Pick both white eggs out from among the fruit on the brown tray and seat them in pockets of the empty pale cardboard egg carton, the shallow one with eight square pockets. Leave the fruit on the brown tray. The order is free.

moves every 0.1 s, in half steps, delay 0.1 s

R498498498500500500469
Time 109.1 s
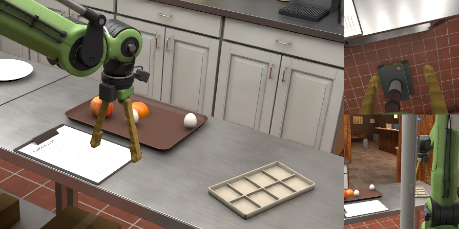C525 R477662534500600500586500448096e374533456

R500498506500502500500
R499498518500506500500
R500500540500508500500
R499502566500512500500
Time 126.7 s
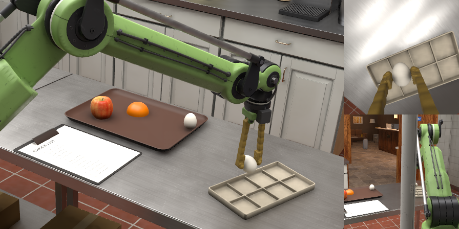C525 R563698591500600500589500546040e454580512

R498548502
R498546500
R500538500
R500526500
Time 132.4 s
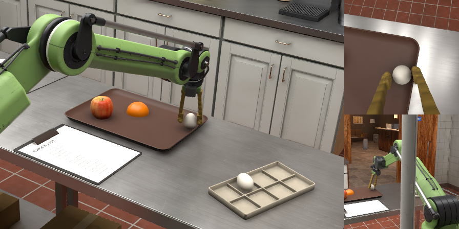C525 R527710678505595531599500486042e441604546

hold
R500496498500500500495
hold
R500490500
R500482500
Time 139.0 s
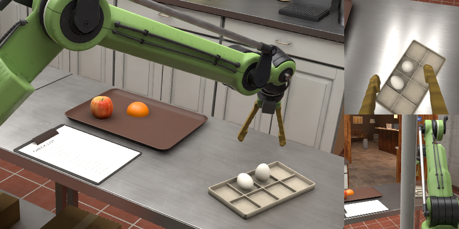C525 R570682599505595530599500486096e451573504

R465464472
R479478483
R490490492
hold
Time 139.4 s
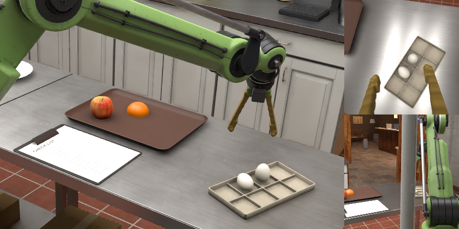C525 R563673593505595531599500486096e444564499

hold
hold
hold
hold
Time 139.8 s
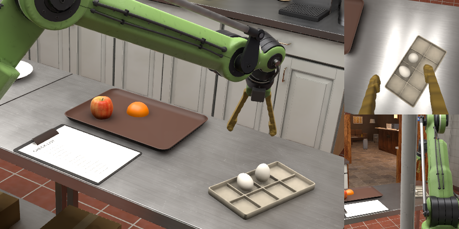C525 R562673593504595531599500486096e443563499

hold
hold
hold
hold
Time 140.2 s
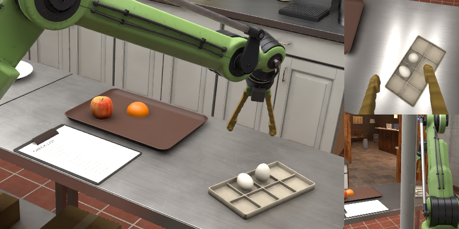C525 R562673593504595531599500486096e444564499

hold
hold
hold
hold
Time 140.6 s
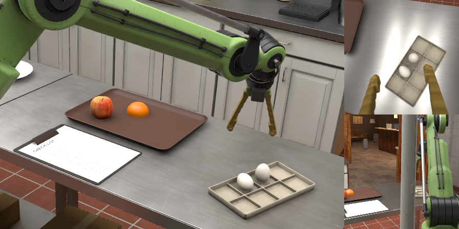C525 R562673593504595531599500486096e444564499

done
